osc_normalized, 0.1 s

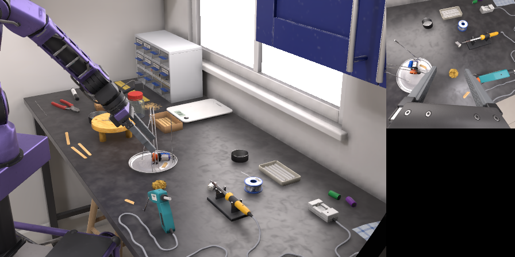R 429 164 146, 54 22 -81, 37 -93 0, 70. Camera 963 -1131 792, -27 88 -40, 96 29 -2

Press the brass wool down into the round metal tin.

[0.023, -0.020, -0.134, -0.001, -0.006, -0.006, -0.76]
